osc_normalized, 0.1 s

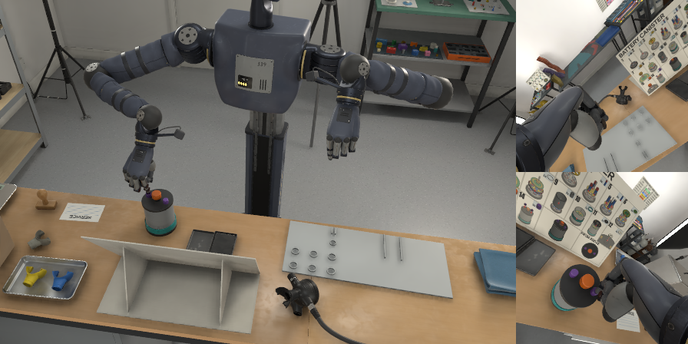R 484 -229 143, 0 0 -100, 100 -1 0, 0, tips 21 44 81, 18 46 124, 6 44 74, -10 40 66, -22 39 60. L 440 299 373, 0 0 -100, -100 0 0, 0, tips 21 -44 80, 17 -48 124, 6 -43 74, -10 -40 66, -22 -38 60. Base. Camera 1375 335 1112, -73 -18 -66, -26 96 3

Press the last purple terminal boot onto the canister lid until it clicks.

[-0.003, -0.001, -0.014, 0.000, 0.000, 0.000, 1.00, 0.000, 0.000, 0.000, 0.006, -0.007, -0.004, 0.000, 0.000, 0.000, 0.000, 0.000, 0.000, 0.000, 0.000, 0.000, 0.000, 0.000, 0.000, 0.000, 0.000, 0.000, 1.00, 0.000, 0.000, 0.000, 0.000, 0.000, 0.000, 0.000, 0.000, 0.000, 0.000, 0.000, 0.000, 0.000, 0.000, 0.000, 0.000, 0.000, 0.000]
